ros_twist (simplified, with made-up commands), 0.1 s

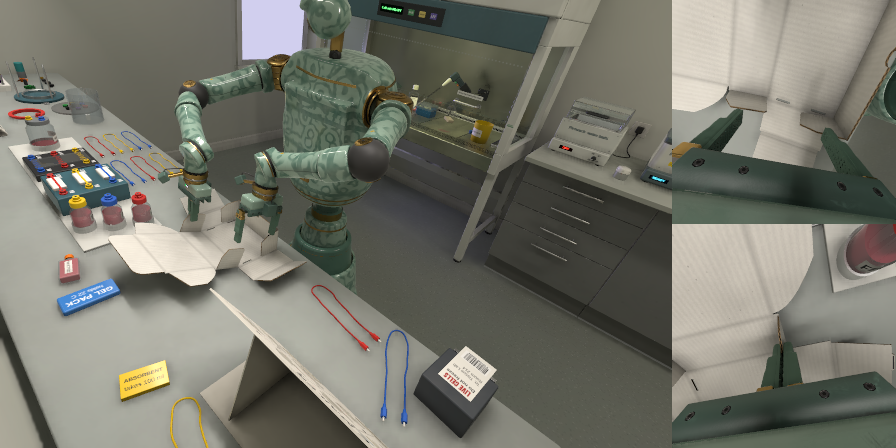R 508 -98 70, 14 -2 -99, -3 -100 2, 2. L 435 116 98, 21 0 -98, -98 -1 -21, 109. Base. Camera 934 786 705, -66 -51 -55, -68 72 13

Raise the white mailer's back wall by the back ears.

right_twist: {linear: {x: -0.077, y: -0.002, z: 0.008}, angular: {x: -0.02, y: -1.22, z: -0.01}}
right_gripper: {position: 0.000}
left_twist: {linear: {x: 0.000, y: 0.000, z: 0.000}, angular: {x: 0.00, y: 0.00, z: 0.00}}
left_gripper: {position: 0.110}
cmd_vel: {linear: {x: 0.000, y: 0.000}, angular: {z: 0.00}}
